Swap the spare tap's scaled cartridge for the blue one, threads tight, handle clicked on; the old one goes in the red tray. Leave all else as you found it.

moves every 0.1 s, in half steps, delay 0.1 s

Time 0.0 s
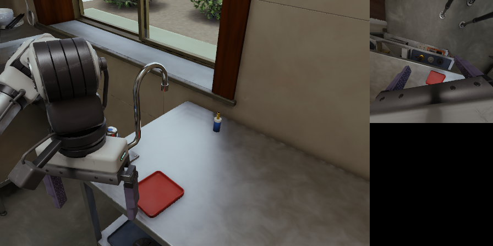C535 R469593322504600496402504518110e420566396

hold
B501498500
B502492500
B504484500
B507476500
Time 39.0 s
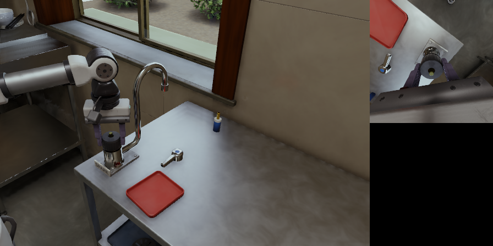C535 R455626404501600500405501468051e376578361

R502496501499392502500
R502496501499392502500
R502496501499392502500
R502494501499392502500
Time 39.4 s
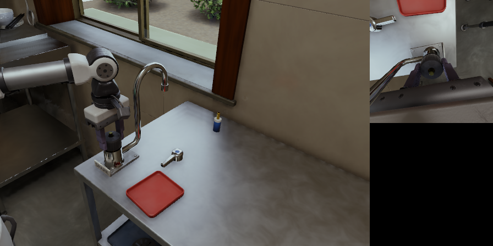C535 R456626404501600500458501409051e376572359

R502494501499392502500
R502494501499392502500e506492502
R502494501499392502500
R502492499499400502500
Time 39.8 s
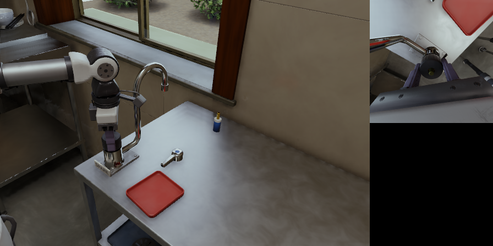C535 R456625404500600500544500410051e377568358

R501494498499436502500e507484498
R500500500500476500500
hold
hold
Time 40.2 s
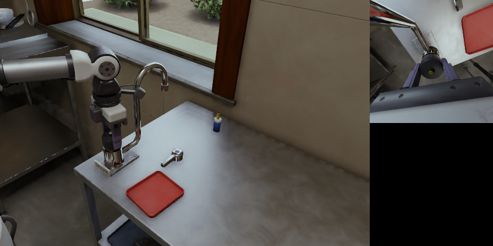C535 R456625404500600500561500420051e378566358

R500472500500508500500e500500500
R502446499500516500500e500512506
R507438498500530500500e505510510
R518446497498544499500e514504515
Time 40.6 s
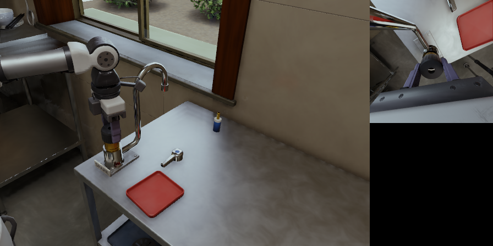C535 R457615403500600500546500411051e378567359

R548464494498552499500e534498527
R576488490500556500500
R594510487500560500500
R598524486500560500500
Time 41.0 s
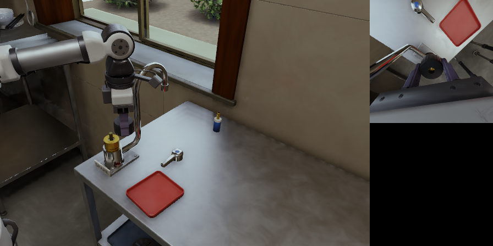C535 R473613401500600500505500400051e388568366

R598534486500558500500e571506542
R596540485501558498500
R594544487501560498500
R591550488501560498500
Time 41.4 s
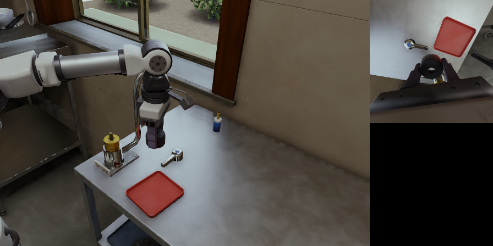C535 R491621398500600500467500406051e404572375

R589554487500558500500
R586556486500558500500
R577564488501554498500
R564568490501548498500
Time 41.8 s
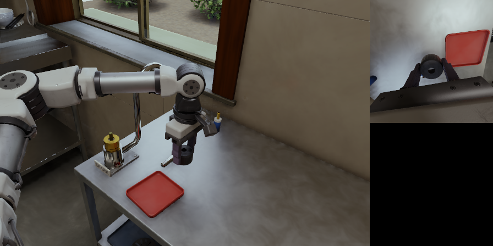C535 R510633395500600500431500428051e420580382

R537560495500536500500
R513548498500522500520
R502526501501510498500
hold
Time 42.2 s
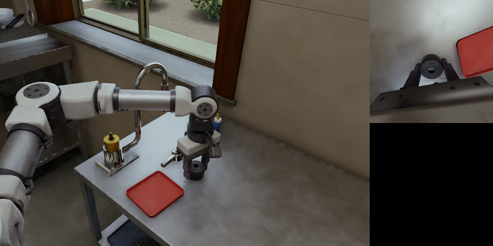C535 R515643394500600500418500442052e425585383

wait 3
R500500500
hold
hold
R500476500
